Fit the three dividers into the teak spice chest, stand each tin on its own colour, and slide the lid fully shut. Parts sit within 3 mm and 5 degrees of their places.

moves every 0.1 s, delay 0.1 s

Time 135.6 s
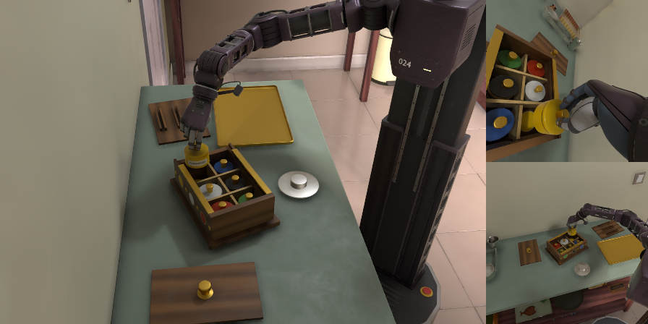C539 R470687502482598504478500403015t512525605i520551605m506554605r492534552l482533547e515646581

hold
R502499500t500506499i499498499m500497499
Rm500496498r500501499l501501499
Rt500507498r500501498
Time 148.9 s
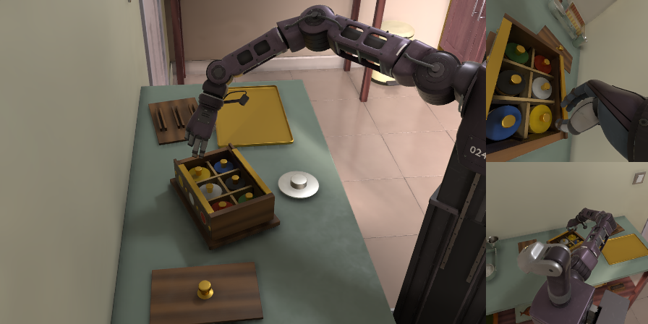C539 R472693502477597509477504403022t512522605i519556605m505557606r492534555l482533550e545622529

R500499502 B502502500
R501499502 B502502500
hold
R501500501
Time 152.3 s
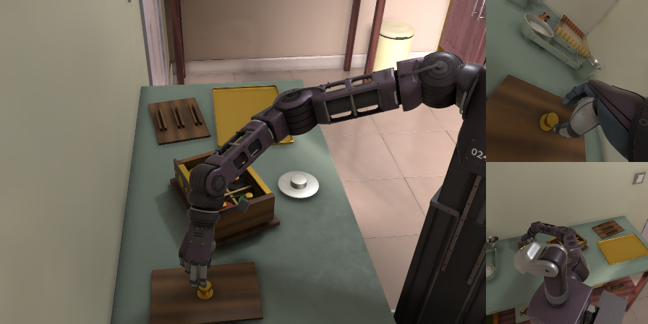C539 R479709415500600500477500403038t512514605i519564606m505565606r492534555l482533550e529651483

hold
hold
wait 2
R501507501
R502516501
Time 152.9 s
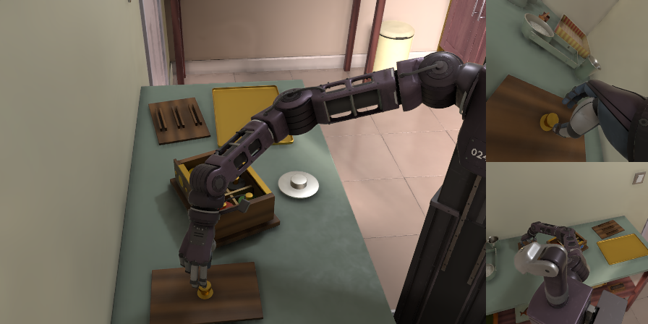C539 R479709415500600500477500403038t512514605i519564606m505565606r492534555l482533550e529651483

R502521501
R502520500
R501515501500500500500
R502510500
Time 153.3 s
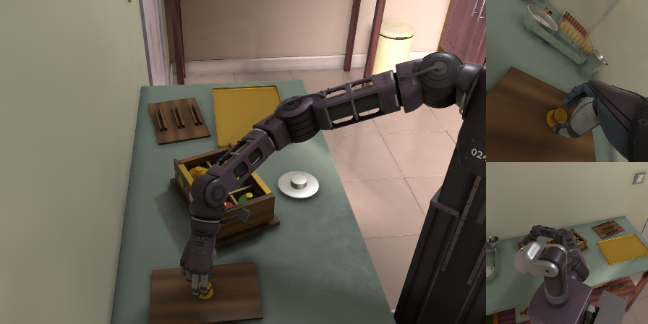C539 R479717415500600500477500403038t512514605i519564606m505565606r492534555l482533550e530654481

R502505500
R501502500500500500500
R501499500
hold
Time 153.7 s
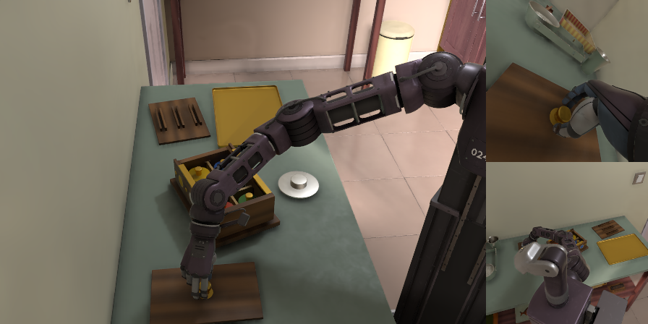C539 R479719415500600500477500403038t512514605i519564606m505565606r492534555l482533550e531656479

hold
Rt500506500i500495500m500494500
hold
Rt500506500i500494500m500494500
Rt500501499i500499499m500498499
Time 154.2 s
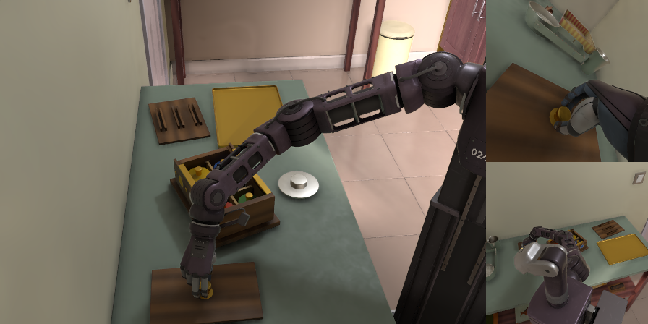C539 R479719415500600500477500403028t512519605i519560606m505560606r492534555l482533550e531656479

Rt501507498i500496499m500496498r500500499
Rt501514496i500493498m500492497r500500497l500500498
Rt502520494i499490498m500490496
R502499500m500490497
Rr500500498l501500498
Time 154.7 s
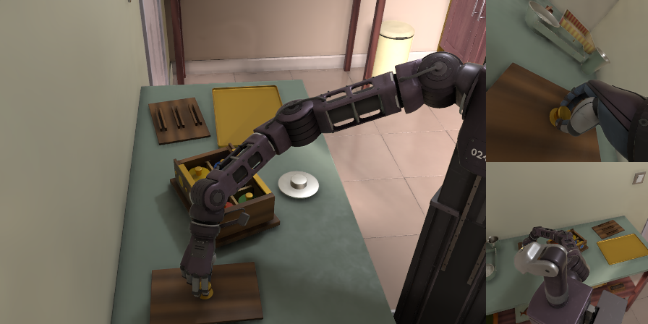C539 R479719415500600500477500403021t513523604i520556605m505557605r492534553l482533548e531656479

Rr499500498
Rr499500498l500500498
Rr500500498l500500498
hold
Rt501517495r500498501l500500498
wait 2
Rr500499502
Rr500499502
Rr500499502
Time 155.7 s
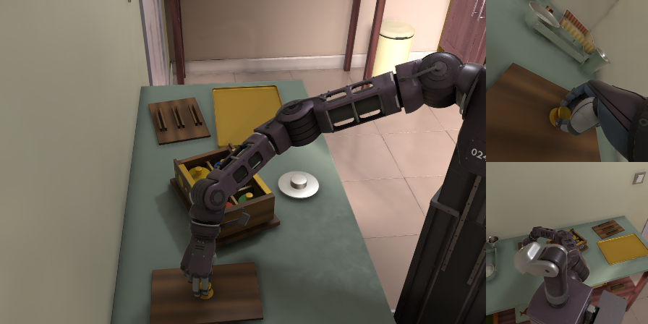C539 R479719416500600500477500403021t513523604i520556605m505557605r492531552l482533544e531656479

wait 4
R501490500
R501479500
R501464500
R502452500500501500500
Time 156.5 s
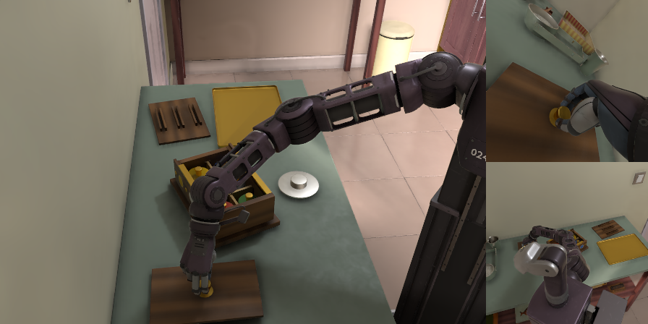C539 R479715415500600500477500403021t513523604i520556605m505557605r492531553l482533544e530653482

R502444503500504500500
R501443508500507501500
R499451521499510501500
R497463536499512502500
